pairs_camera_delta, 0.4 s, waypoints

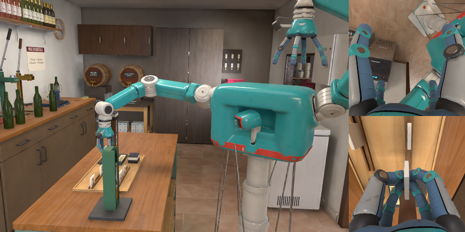R -345 174 1415, -2 98 21, -66 -17 73, 8, tips 0 -11 122, 10 0 122, 0 11 122, -11 0 122. L 393 -173 893, -2 98 20, -82 -13 56, 126, tips 0 73 123, 73 0 123, 0 -73 123, -73 0 123. Base. Camera 574, 2 -98 -20

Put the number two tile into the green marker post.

R: position x=+38 y=-60 z=-124 rotation rx=+0.1 ry=+0.1 rz=-0.1 grip=-8 thumb thumb_x=+0 thumb_y=+11 thumb_z=-7 index index_x=-18 index_y=+0 index_z=-11 middle middle_x=+0 middle_y=-18 middle_z=-11 ring ring_x=+18 ring_y=+0 ring_z=-11 | L: position x=+0 y=+0 z=+0 | base forward=+0 left=+0 turn_left=+0.0
